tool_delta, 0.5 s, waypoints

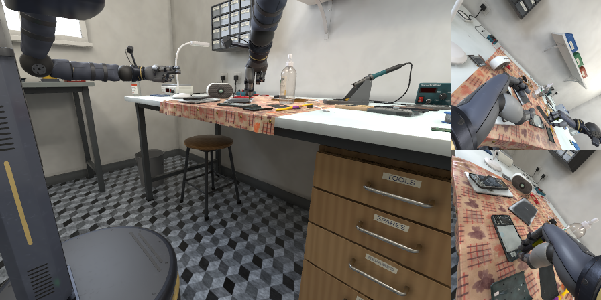R 89 41 864, -2 99 17, 3 -17 99, 2, tips 15 37 124, 24 53 125, 6 55 125, -10 43 56, -22 42 51. L -229 -49 1072, 85 0 -53, -53 0 -85, 35, tips 15 -22 124, 24 -72 125, 6 -72 125, -10 -40 66, -22 -39 59. Base. Camera 856, 0 29 96, 100 0 0

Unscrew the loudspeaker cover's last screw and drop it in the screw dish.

R499496509502507462498t502519493i497492497m499493496r500500500l500500500 L499499500500500500499t500500500i500500500m500500500r500500500l500500499 B500500500
